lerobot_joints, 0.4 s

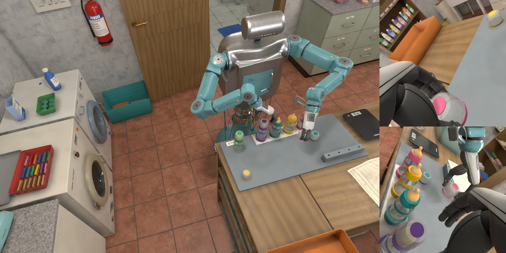R joints 67 38 -45 120 74 -87 10, 438 -105 1068, 0 -1 -100, 53 85 -1, 59, tips 15 10 124, 21 84 125, 4 84 125. L joints 91 33 -87 99 62 -62 42, 552 72 1008, 1 0 -100, -87 50 -1, 40, tips 15 -19 124, 22 -74 125, 4 -74 125. Torso joints 322. Base. Camera 1177 -623 2063, -64 10 -76, 26 96 -9
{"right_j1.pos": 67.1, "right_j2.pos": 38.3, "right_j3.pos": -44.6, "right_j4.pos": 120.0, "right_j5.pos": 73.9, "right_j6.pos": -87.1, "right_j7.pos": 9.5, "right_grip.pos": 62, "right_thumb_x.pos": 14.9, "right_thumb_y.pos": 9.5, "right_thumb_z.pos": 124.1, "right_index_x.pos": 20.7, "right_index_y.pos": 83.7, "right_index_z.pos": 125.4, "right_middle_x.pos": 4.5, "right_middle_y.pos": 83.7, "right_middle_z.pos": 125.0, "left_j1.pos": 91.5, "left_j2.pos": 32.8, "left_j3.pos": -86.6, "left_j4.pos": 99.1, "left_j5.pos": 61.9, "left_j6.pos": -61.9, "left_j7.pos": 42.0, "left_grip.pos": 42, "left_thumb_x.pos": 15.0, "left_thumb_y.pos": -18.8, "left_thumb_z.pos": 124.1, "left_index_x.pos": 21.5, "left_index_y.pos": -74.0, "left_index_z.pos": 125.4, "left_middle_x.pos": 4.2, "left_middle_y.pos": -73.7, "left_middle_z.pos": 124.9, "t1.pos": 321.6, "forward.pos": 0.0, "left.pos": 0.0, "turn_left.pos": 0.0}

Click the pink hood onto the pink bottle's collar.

{"right_j1.pos": 63.4, "right_j2.pos": 42.4, "right_j3.pos": -43.6, "right_j4.pos": 110.3, "right_j5.pos": 68.4, "right_j6.pos": -81.9, "right_j7.pos": 6.8, "right_grip.pos": 62, "right_thumb_x.pos": 14.9, "right_thumb_y.pos": 9.8, "right_thumb_z.pos": 124.1, "right_index_x.pos": 20.7, "right_index_y.pos": 84.1, "right_index_z.pos": 125.3, "right_middle_x.pos": 4.5, "right_middle_y.pos": 83.9, "right_middle_z.pos": 125.0, "left_j1.pos": 94.3, "left_j2.pos": 44.7, "left_j3.pos": -85.0, "left_j4.pos": 114.7, "left_j5.pos": 65.1, "left_j6.pos": -66.0, "left_j7.pos": 44.5, "left_grip.pos": 26, "left_thumb_x.pos": 19.2, "left_thumb_y.pos": -58.1, "left_thumb_z.pos": 109.8, "left_index_x.pos": 20.2, "left_index_y.pos": -46.6, "left_index_z.pos": 117.2, "left_middle_x.pos": 4.7, "left_middle_y.pos": -60.3, "left_middle_z.pos": 120.9, "t1.pos": 320.9, "forward.pos": -0.2, "left.pos": -0.2, "turn_left.pos": 0.0}
